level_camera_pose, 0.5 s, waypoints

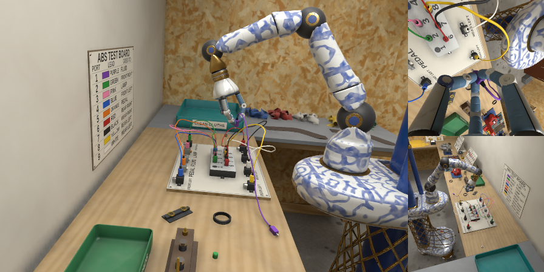R 131 271 1024, 39 91 -16, 53 -36 -77, 6, tips 0 -7 143, 13 5 145, -11 4 146. Base. Camera 516, 2 31 95, 100 -8 0
R533568506539591484553464423006t500500500i500500500m500500500 B500500500

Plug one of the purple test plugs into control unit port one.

R518592519547579461558439446013t500511494i469490478m532489477
